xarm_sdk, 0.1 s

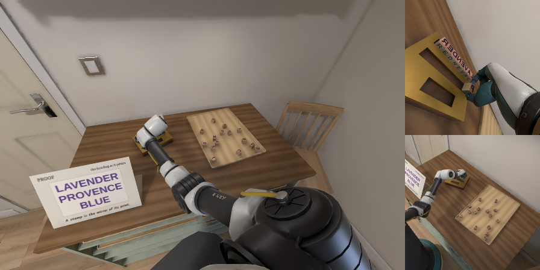R 689 -290 908, 17 -41 -89, 98 -2 20, 9, tips 16 30 124, 16 64 125, 7 45 63, -10 43 56, -22 42 51. Base. Head -40 42. Camera 69 -57 1470, 55 -47 -69, -64 -77 2
arm.set_servo_cartesian([689.2, -290.2, 908.0, 167.5, 23.7, 83.6])
arm.set_gripper_position(83)
arm.move_thumb(15.7, 30.2, 123.7)
arm.move_index(16.1, 63.8, 124.8)
arm.move_middle(6.6, 45.2, 62.8)
arm.move_ring(-9.6, 42.7, 55.9)
arm.move_little(-21.9, 41.6, 50.5)
base.move(0.0, 0.0, 0.0)
head.move(-40.0, 42.4)

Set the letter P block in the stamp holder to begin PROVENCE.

arm.set_servo_cartesian([687.7, -290.2, 904.4, 170.1, 23.9, 84.7])
arm.set_gripper_position(0)
arm.move_thumb(16.7, 44.1, 119.7)
arm.move_index(17.9, 49.7, 120.4)
arm.move_middle(6.6, 45.3, 62.9)
arm.move_ring(-9.7, 42.9, 55.9)
arm.move_little(-21.6, 41.6, 50.5)
base.move(0.1, 0.1, 0.0)
head.move(-39.8, 42.3)
